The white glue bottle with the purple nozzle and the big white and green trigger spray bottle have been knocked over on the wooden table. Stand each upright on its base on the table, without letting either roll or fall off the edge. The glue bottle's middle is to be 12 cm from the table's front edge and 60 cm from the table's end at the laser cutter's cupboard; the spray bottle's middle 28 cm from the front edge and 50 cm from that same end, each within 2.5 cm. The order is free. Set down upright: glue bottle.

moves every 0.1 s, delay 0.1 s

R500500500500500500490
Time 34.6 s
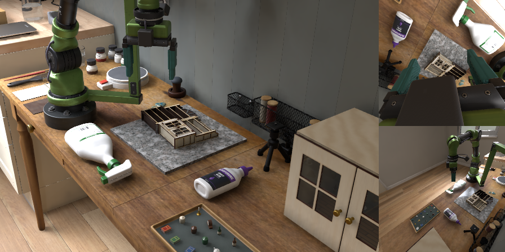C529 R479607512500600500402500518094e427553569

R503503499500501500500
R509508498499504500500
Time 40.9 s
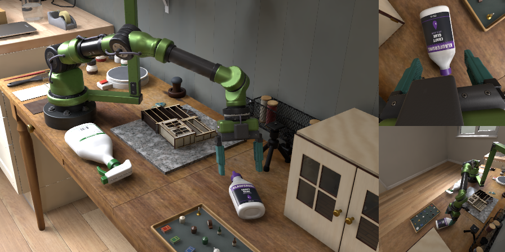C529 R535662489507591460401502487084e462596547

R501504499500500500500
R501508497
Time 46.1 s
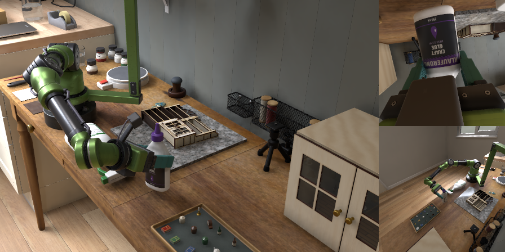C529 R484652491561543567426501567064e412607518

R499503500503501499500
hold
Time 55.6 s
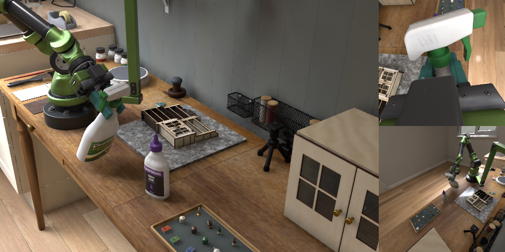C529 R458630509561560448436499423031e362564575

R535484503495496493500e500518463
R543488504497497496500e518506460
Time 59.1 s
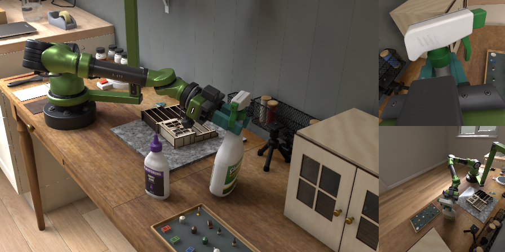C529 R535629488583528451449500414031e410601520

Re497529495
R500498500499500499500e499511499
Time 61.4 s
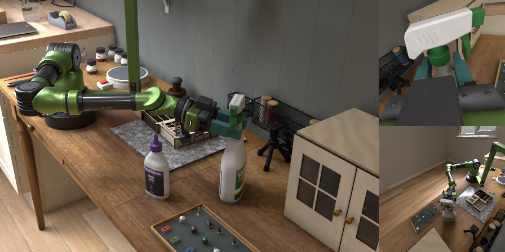C529 R535631489592516465465501406044e404624516

hold
hold
R495499501
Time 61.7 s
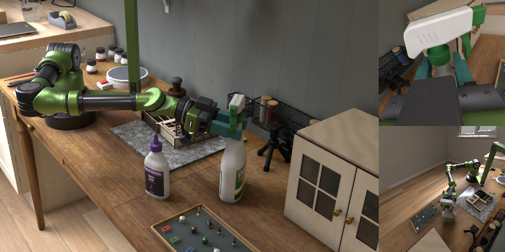C529 R535631489592516465465501406044e404624516

R490498503e490507501
R483496506e483509501
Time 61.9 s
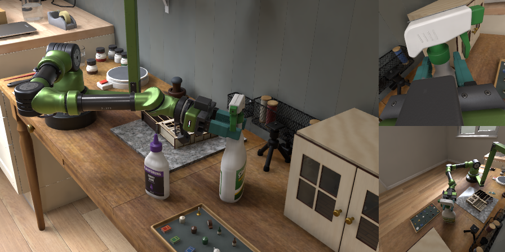C529 R533631489592516465465500406044e403624516

R476495509500500500540
R469490512500500500540
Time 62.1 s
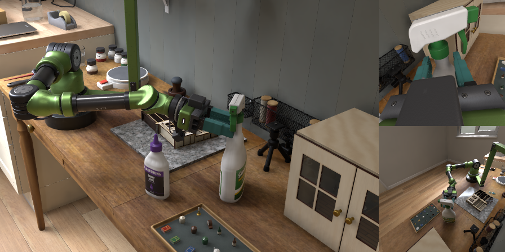C529 R529630491592516465465501406044e400626516

R465486513500500500540
R467484512500500500540
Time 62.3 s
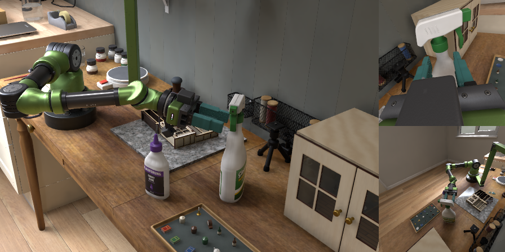C529 R522628494592516465465501406044e393625517

R472484510500500500540
R480486508500499500538
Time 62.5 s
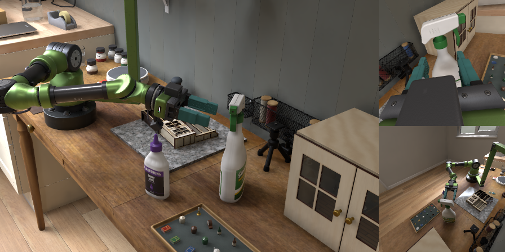C529 R515624496592516465465501406064e386623519

R488490505
R495495502
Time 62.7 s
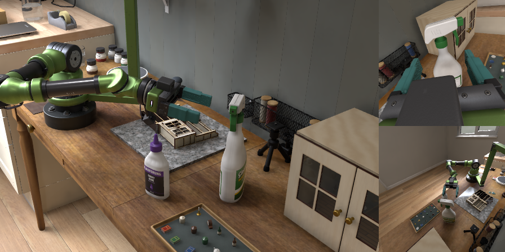C529 R511621498593516466465500406094e380619521

R498499501
hold
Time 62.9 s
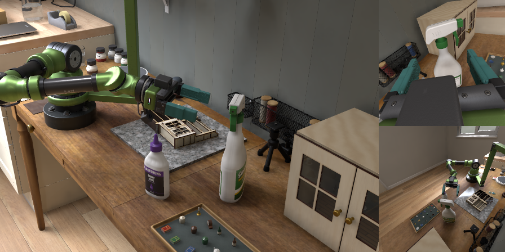C529 R511621498593516466465501406094e380619521

hold
hold
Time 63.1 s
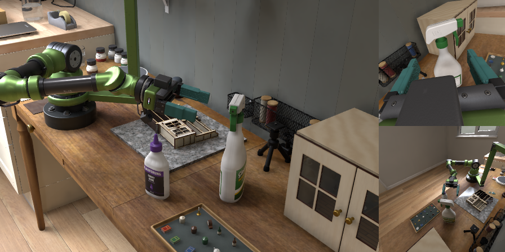C529 R510621498593516466465501406094e380619521

hold
hold
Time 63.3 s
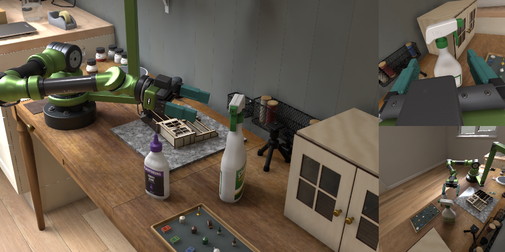C529 R510621498593516466465501406094e380619521

hold
hold
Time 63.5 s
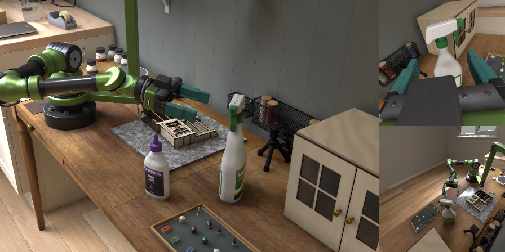C529 R510621498593516466465501406094e380619521

hold
hold
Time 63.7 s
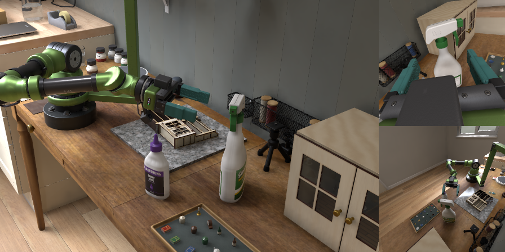C529 R510621498593516466465501406094e380619521

done
